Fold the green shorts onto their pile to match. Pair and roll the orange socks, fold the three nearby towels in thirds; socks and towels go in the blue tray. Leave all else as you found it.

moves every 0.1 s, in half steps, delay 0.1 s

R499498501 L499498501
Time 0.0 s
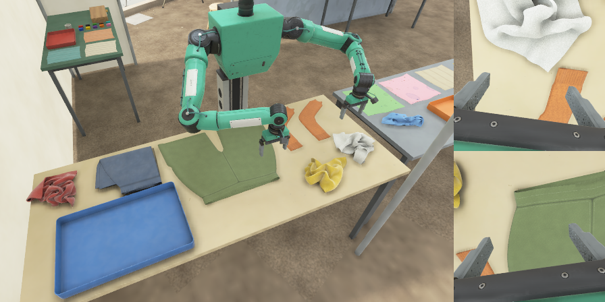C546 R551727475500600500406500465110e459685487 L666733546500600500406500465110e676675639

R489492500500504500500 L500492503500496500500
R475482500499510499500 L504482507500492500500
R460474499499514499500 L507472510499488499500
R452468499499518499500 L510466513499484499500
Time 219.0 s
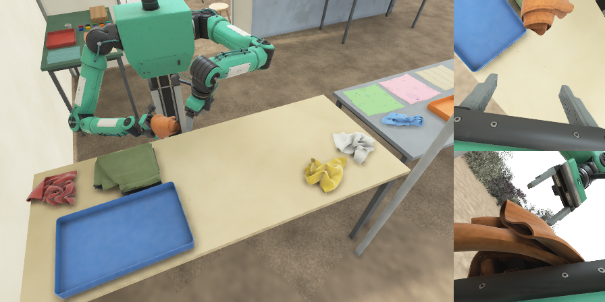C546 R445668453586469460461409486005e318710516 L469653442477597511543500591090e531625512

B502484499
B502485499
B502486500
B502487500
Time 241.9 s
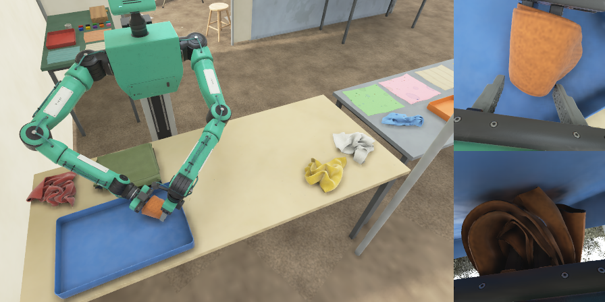C546 R426758416582547466542492590013e307678457 L428760414458591499532516593070e487692500

L489520503500500500500
R501498501500500500497 L491514503
L496506504
hold
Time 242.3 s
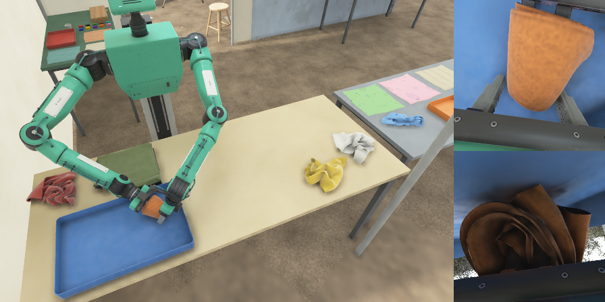C546 R426758416582547466542492590010e307679457 L426764414458591499532516593070e484693500

hold
hold
L501496501
R500496503500500500503
hold
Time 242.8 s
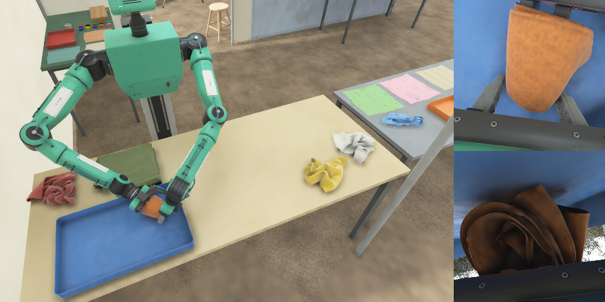C546 R426758416582547466542492590010e307679458 L427763414458591499532516593070e484693500

R503498503499500501497
R503498503
R503496503500500500500
hold
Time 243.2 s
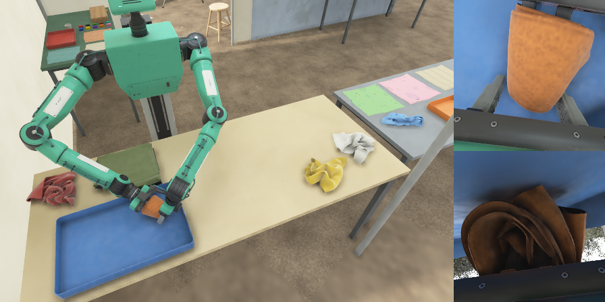C546 R426758416581547466542492590010e308678457 L427763414458591499532516593070e484693500

hold
hold
R501498501500500500503
L501498504500500500489
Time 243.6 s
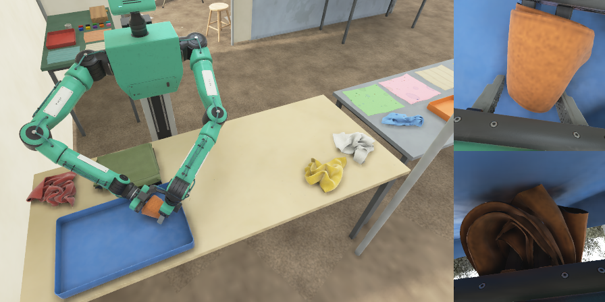C546 R426758416581547466542492590013e308678457 L427763414458591499532516593068e484693500

hold
R501496504500500500497
L500498503
L500498503500500500490
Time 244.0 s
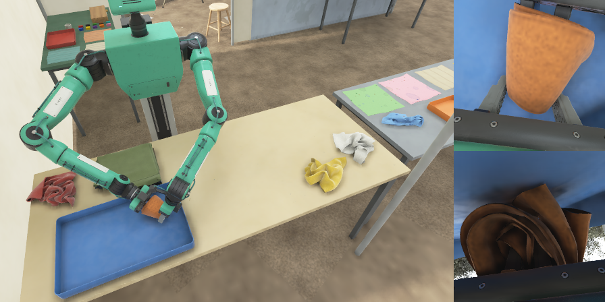C546 R426758416582547466542492590010e308678457 L427763414458591499532516593050e484693500

hold
L500498503500500500497
hold
R501498504500500500503
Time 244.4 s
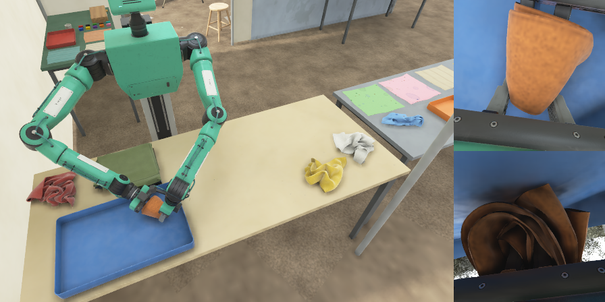C546 R426758416581547466542492590010e308678457 L427764414458591499532516593046e484693500

L500496503499500501490
L500498503
L497496503500500500497
L499496501500500500500
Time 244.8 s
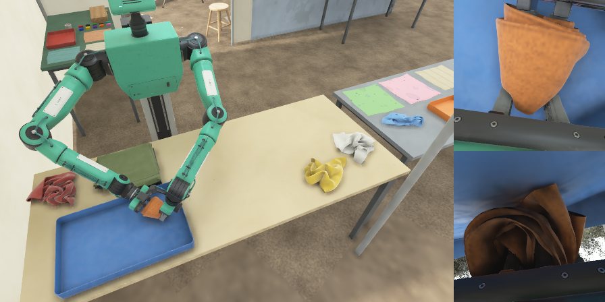C546 R425758415581547466543492590012e307678457 L427764414458591499532515593035e484694500

hold
hold
L497496503499500501490
L497496503499500501490
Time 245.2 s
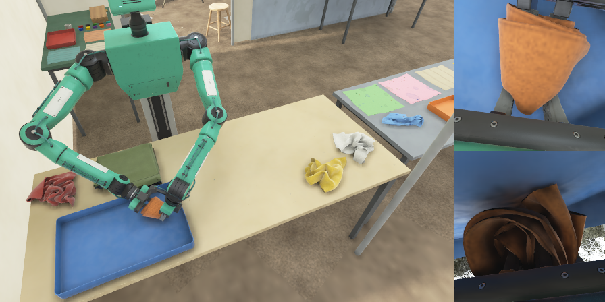C546 R425757415581547466543492590013e307678457 L427764414458591499532516593025e484694500

L494496503500500500496
hold
hold
hold
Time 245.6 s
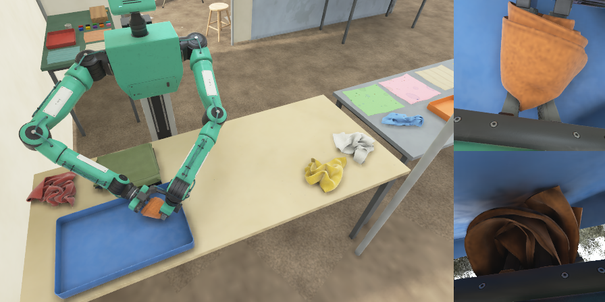C546 R425758416581547466543492590013e307678458 L427764414459591499532516593021e484694500

L496496501499500501490
hold
L496496504501500501497
hold
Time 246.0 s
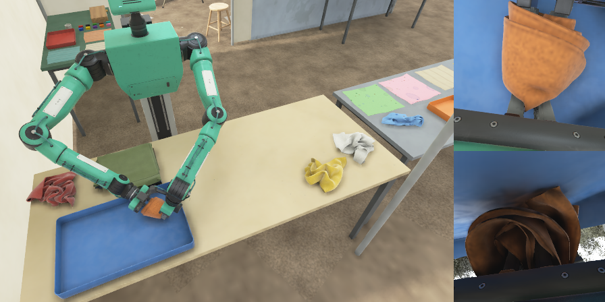C546 R425757416581547466543492590013e307678458 L427764414458591499532516593009e483694500

hold
hold
L494494503499500501495
L494496503499500501495
hold
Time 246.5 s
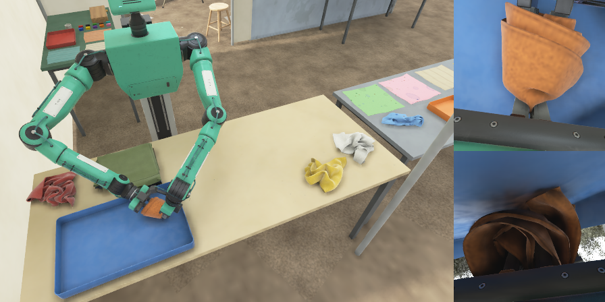C546 R425757416581547466542492590013e307678458 L427764414458591499532516593003e484694500

R506498503499500501497
hold
hold
R507498502500500500503
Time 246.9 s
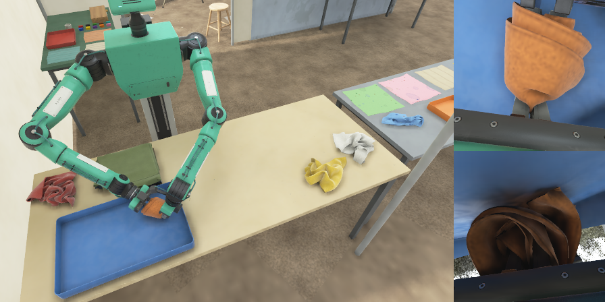C546 R425757416581547466542492590009e307678457 L427764414458591499532516593003e483694500

hold
hold
R506498503
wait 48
R503496503
R499494504
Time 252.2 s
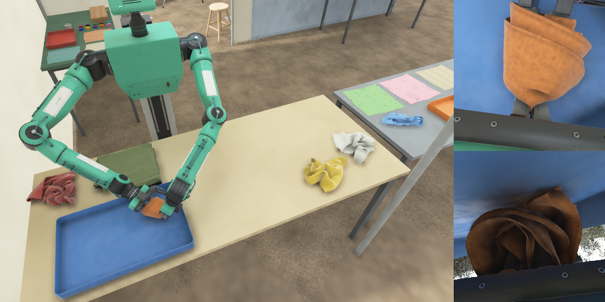C546 R425757416581547466542492590012e307678457 L427764414458591499532516593003e483694500

R497494506
R494492506
R490490507
R489490508
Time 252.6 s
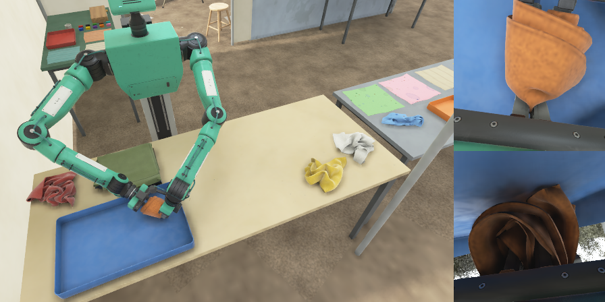C546 R423756417581547466542492590012e305676458 L426764414457591499532516593003e483694500

R490492507
R491492505
R493492507
R494492506
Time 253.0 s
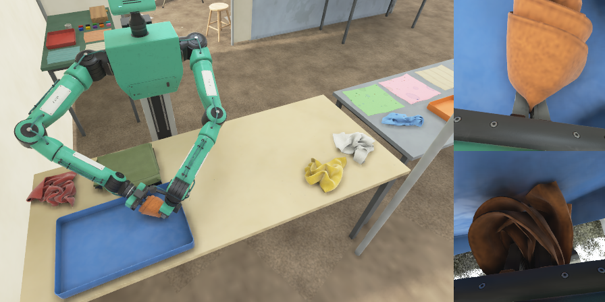C546 R421755418581547466542492590012e303675458 L426764414458591499532516593003e483694500

R496494504
hold
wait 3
R499496504
R494494506
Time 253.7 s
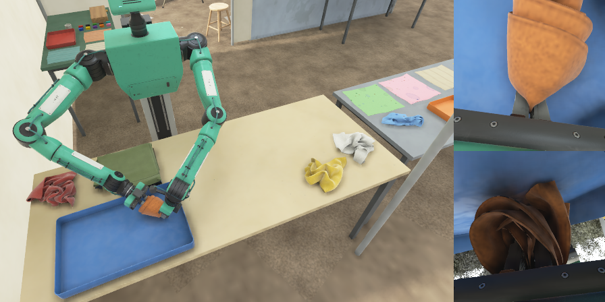C546 R420755418581547466542492590012e302675458 L426764414458591499532516593003e483694500

R490492507
R489492508
R489492508
R489494508
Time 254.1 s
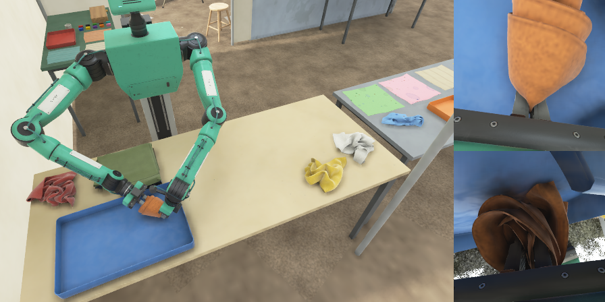C546 R418754419581547466542492590012e300674459 L426764414458591499532516593003e483694500

R489494508
R489494508
R490492507
R493494507
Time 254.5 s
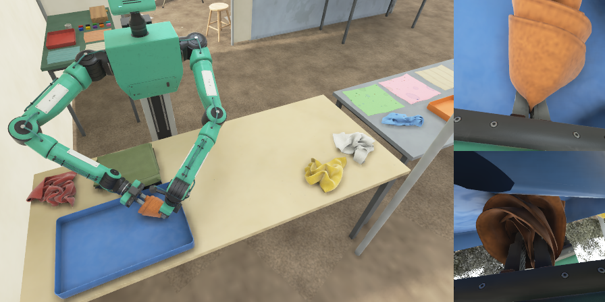C546 R415753420581547466542492590012e297673461 L426764414458591499532516593003e483694500

R496496504
hold
hold
hold
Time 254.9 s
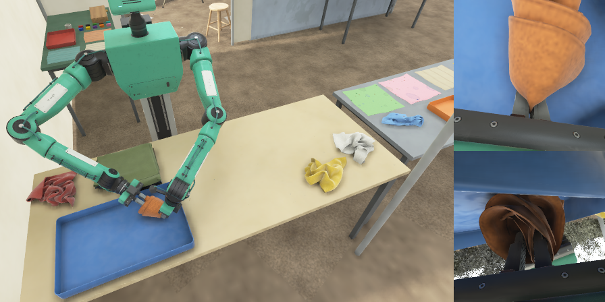C546 R414753420581547466542492590012e296673461 L426764414458591499532516593003e483694500

R497496506
R491494508
R484492510
R481490510e483498508
R480490511e481498510
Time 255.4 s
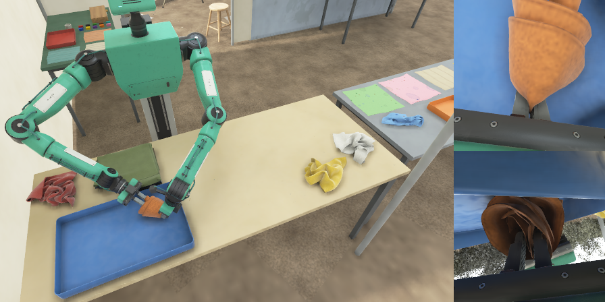C546 R411752422581547466542492590012e293672462 L426764414458591499532516593003e483694500

R479490512e480498511
R477490514e477498514
R477490511e477500514
R480490511e481502512
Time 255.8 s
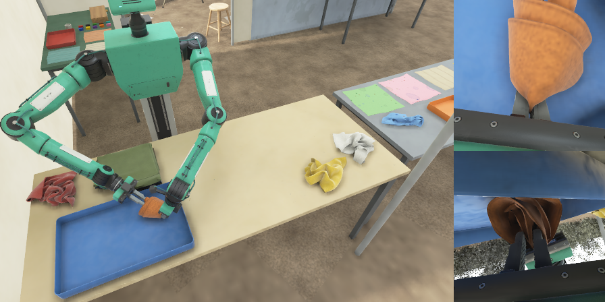C546 R406750424581547466542492590012e288670465 L426764414458591499532516593003e483694500

R481490512e481500512
R484490510e483498511
R489494508e489504508
R494496506e494506506
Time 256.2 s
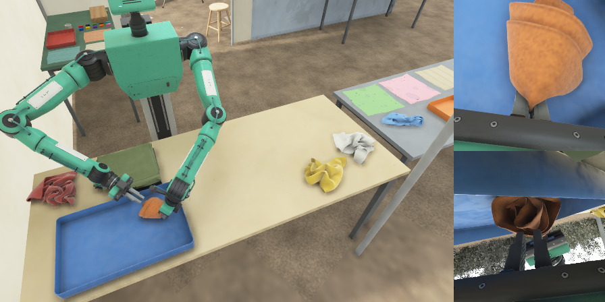C546 R402749425581547466543492590012e285670468 L426764414458591499532516593003e483694500

Re497504503
hold
hold
R503496503
L500496503500500500505
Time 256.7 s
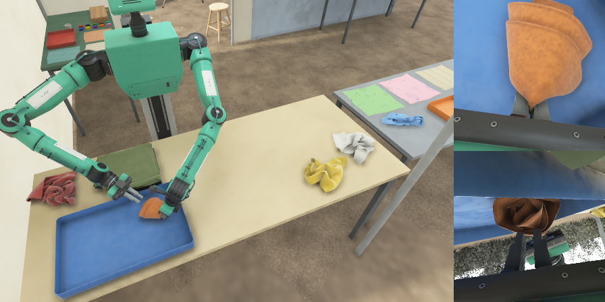C546 R402749425581547466542492590012e284670468 L426764414458591499532516593003e483694500

hold
L501498504500500500516
L503498503
hold
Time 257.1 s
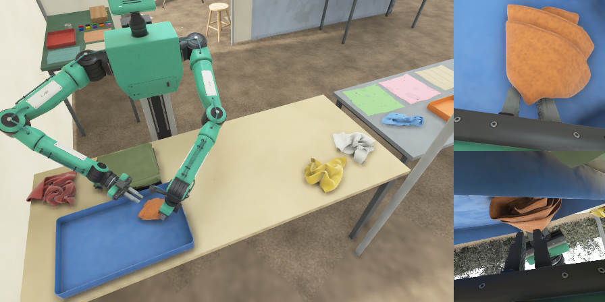C546 R402749425581547466542492590012e284670468 L426764414458591499532516593021e483694500

L500496503
hold
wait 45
L501498504500500500513
hold
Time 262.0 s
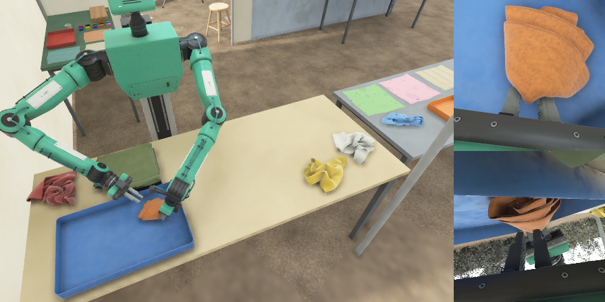C546 R402749425581547466542492590012e284670468 L426764414458591499532516593023e483694500

hold
hold
L506492500499500499508
L514484497
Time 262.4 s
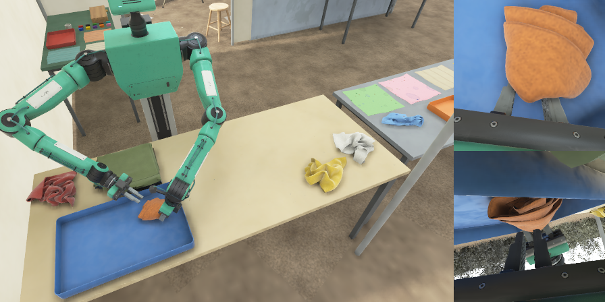C546 R402749425581547466542492590012e284670468 L427763414458591499532516593042e483694500

L524474499500500500507
L533462499
L531456501500500500507
L524452508501500496500
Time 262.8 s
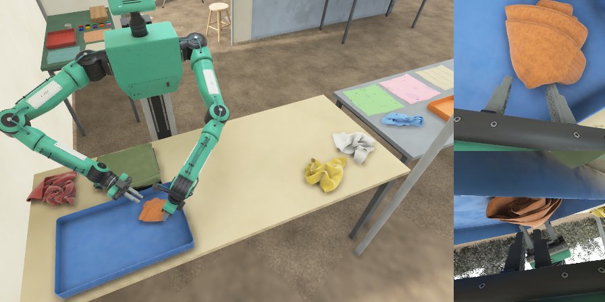C546 R402749425581547466542492590012e284670468 L432757413458591499532516593056e488691500

L520450512503502489507
L517446514506504483500e507456485
L517446514507506479507
L515448513507506479500
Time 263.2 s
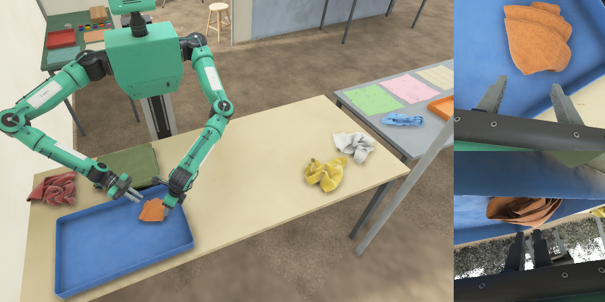C546 R402749426581547466542492590012e284670468 L436745416471596504537507593070e492683498

L512454513506504480500
L511466512506502483500
L507480507504502490500
L503490506
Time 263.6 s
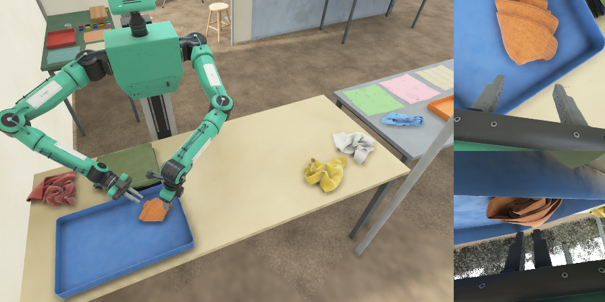C546 R402749426581547466542492590012e284670468 L438739417481598508539500592070e491677496

L501496504
hold
hold
R494488506 L504490518499494499500
R487480510500500500508 L511482537499486496494
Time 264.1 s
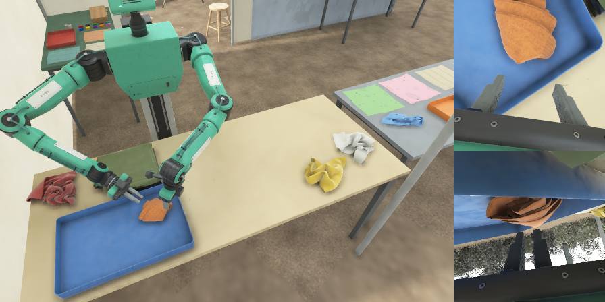C546 R402748426581547466542492590012e284669468 L438738417481598508538500592070e493677496

R481472512 L517476553499480493500
R480466514500500500507 L517470561499476493491
R476462512 L519466568499472493500e565486530
R473460515500500500506 L518464574500470492495
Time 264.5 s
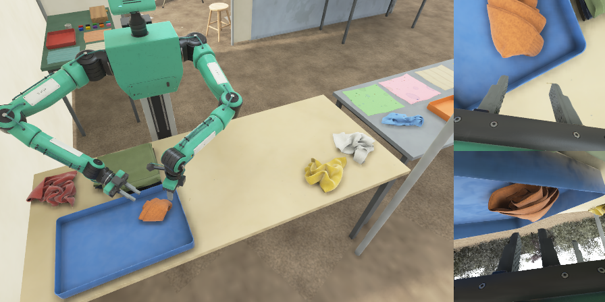C546 R398742428581547466543492590025e279663471 L442733428485599503523500597060e508675502

R470458515 L521462580499470490500
R470456515500500500506 L521460582499468490496
R471458516 L523460581502468490500
R473460515500498500508 L523462578503470492500
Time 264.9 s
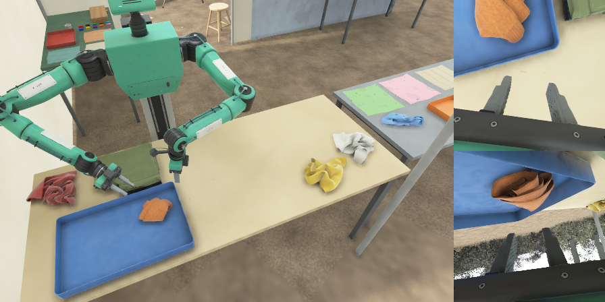C546 R391734431581547466543492590037e272657477 L446725445492600499500501600051e520671510

R474462514 L520464573503472492500
R479464512 L517468564503476492494e525480517
R481470512 L515474555504478493500
R484478510 L512480544503482494500
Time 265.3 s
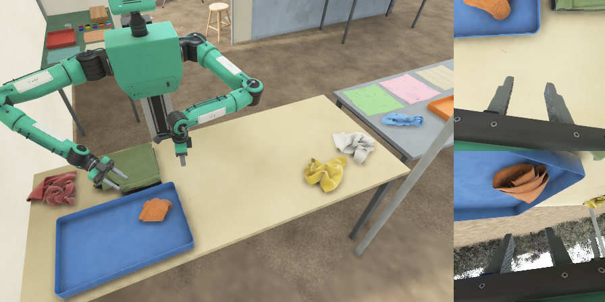C546 R385726433581547466542492590045e266652482 L451718461499600499478500597045e527668515

R493486507 L508488526
hold
hold
hold
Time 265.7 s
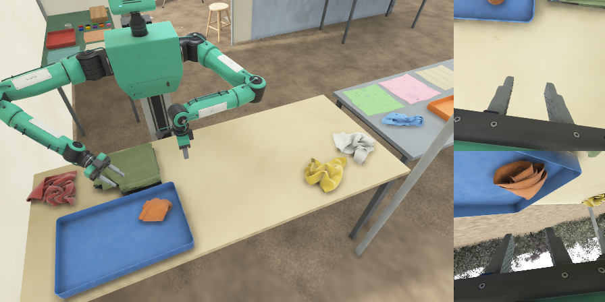C546 R384724434582547466542492590045e265651484 L452716464500600500474500597045e528667516

hold
hold
R501498504
R500498508499496501500
R495498518497490503500
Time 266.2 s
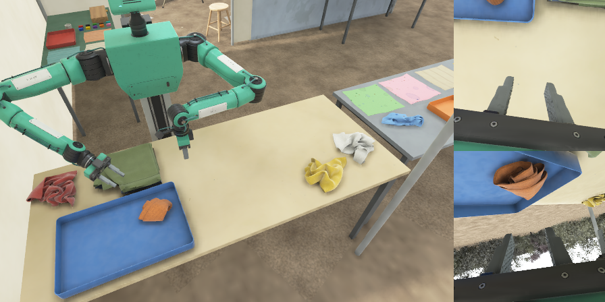C546 R383725435582548468540492591045e265651484 L452716463500600500474500597045e528667516

R488498531497482506500
R478498541496476510500
R465500547491470514500e469518543 Le499500499
R450504551490466521500e465524556
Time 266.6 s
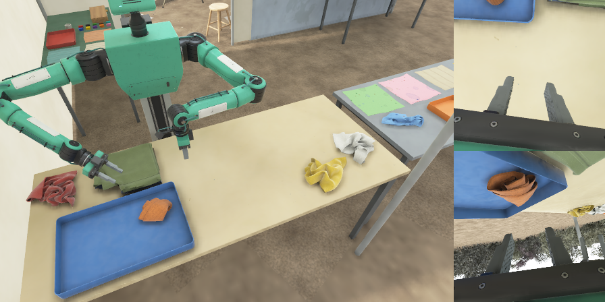C546 R379725442583552479525498597045e259654491 L452716463500600500474500597045e528667516

R428512552490464527500e463516563
R409514549488464534500e463498566
R389514546488464542500e465486567
R375512543489466546500
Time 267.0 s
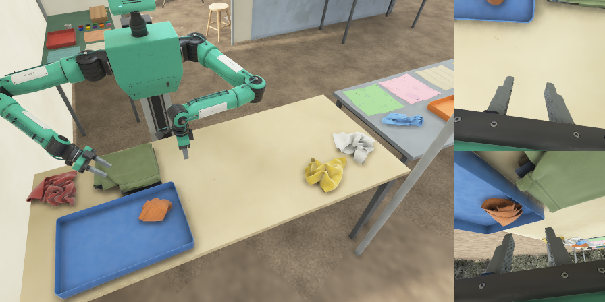C546 R356728454568574496495510599045e251654507 L451716463500600500474500597045e528667516

R362510538491468551500e473476565 Le500502497
R358502531495472552500e481470558
R362494527498478552500e485464548 Le499502499
R377484522499482548500e489466541
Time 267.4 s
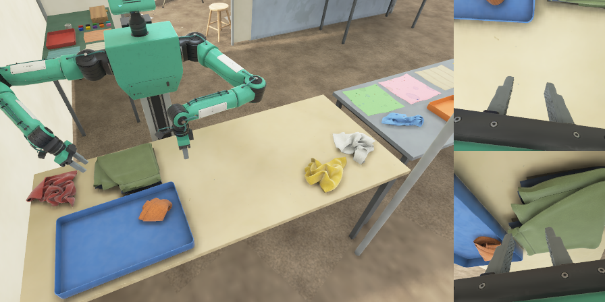C546 R326729461536593504473507596045e246647521 L452716464500600500474500597045e528667516

R398482521501484541500e495468527
R426482513501490530500
R457488508500494520500
R483494505
